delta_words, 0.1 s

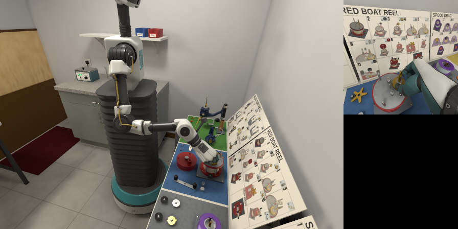R 221 599 586, 41 86 28, 56 0 -83, 5, tips 15 33 124, 15 61 125, 7 45 63, -10 42 56, -22 42 51. Base. Camera 712, 1 51 86, 100 -2 0

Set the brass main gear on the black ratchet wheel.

R right 0 close 5t502506498i502493498m500500500r500500500l500500500 B500500500
